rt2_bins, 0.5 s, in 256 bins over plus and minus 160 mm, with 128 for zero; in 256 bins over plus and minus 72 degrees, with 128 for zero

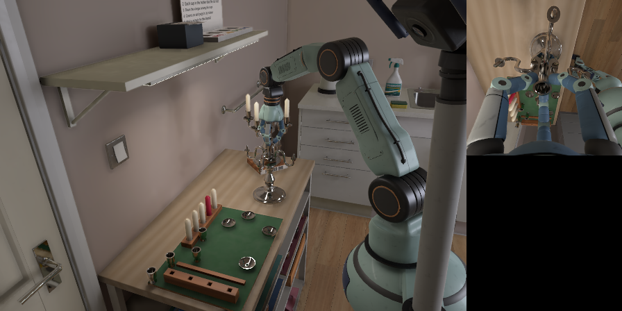R 436 -345 254, 3 0 -100, -89 45 -3, 22, tips 0 -21 146, 14 8 145, -18 9 146. Base. Camera 82 816 775, 37 -82 -43, -92 -39 -4

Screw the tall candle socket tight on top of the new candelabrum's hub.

0 128 128 128 128 128 134 207 128 116 132 143 134 135 114 137 135 128 128 128
